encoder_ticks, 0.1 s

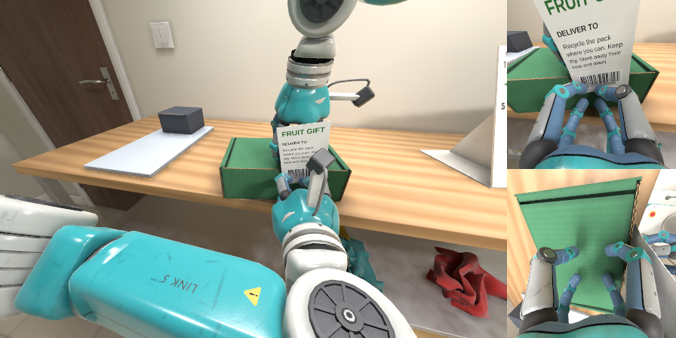R joints 93 23 -88 88 81 -72 -55, 476 4 88, 24 3 -97, -76 63 -17, 51, tips 0 -32 123, 34 0 123, 0 33 123, -33 0 123. L joints 36 5 -81 99 -46 -102 -139, 412 -5 45, 98 10 -17, 19 -71 68, 18, tips 0 16 123, 17 0 123, 0 -16 123, -15 0 123. Torso joints 476. Base. Head 12 32. Camera 164 18 232, 83 18 -53, 21 -98 0
3109,2311,1045,3045,2966,1229,1421,51,0,-32,123,34,0,123,0,33,123,-33,0,123,2463,2107,1122,3175,1521,890,462,18,0,16,123,17,0,123,0,-16,123,-15,0,123,476,0,0,2048,2184,2409

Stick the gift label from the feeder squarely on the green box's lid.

3107,2311,1044,3045,2963,1231,1422,44,0,-28,123,30,0,123,0,29,123,-29,0,123,2464,2107,1124,3174,1523,893,463,18,0,16,123,18,0,124,0,-16,123,-15,0,123,476,0,0,2048,2184,2409
